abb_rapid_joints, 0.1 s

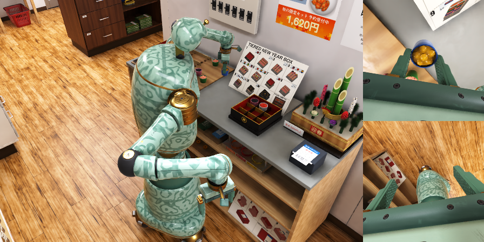R joints 105 135 -93 128 -130 114 -154, 165 -548 159, 1 0 -100, -94 -34 -1, 110. L joints 94 89 -94 113 116 -98 43, 383 463 113, 0 0 -100, -18 -98 0, 47. Torso joints 292. Base. Camera 26 -1187 1112, 3 76 -65, 100 -7 -4
T_ROB_R: MoveAbsJ [105.3,134.5,-92.7,127.7,-130.0,114.2,-154.3], vmax, fine, tool0;
T_ROB_R: g_MoveTo 110.0;
T_ROB_L: MoveAbsJ [94.1,89.0,-94.1,112.8,116.3,-98.0,43.5], vmax, fine, tool0;
T_ROB_L: g_MoveTo 46.6;
Set_torso [292.1];
Set_base [0.0,0.0,0.0];

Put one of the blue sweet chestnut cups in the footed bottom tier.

T_ROB_R: MoveAbsJ [105.3,134.5,-92.8,127.6,-130.0,114.2,-154.3], vmax, fine, tool0;
T_ROB_L: MoveAbsJ [99.4,81.3,-98.6,114.4,117.0,-99.1,53.7], vmax, fine, tool0;
T_ROB_L: g_MoveTo 41.5;
Set_base [0.1,-0.2,0.0];
